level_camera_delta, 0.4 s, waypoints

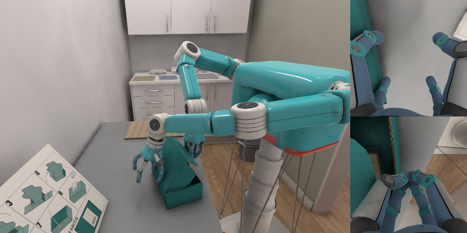R 70 466 661, -2 100 -1, 91 1 -42, 0, tips 0 -4 123, 6 0 124, 0 5 123, -6 0 124. L -118 484 571, -29 95 -11, -38 -22 -90, 91, tips 0 51 123, 53 0 124, 0 -53 123, -51 0 123. Base. Camera 1374, -1 40 92, 100 1 0

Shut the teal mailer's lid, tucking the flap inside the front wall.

R479515492499501503500t500526480i464500468m500466470r535500469 L501503501500500500504t500500500i507500499m500495499r500500500
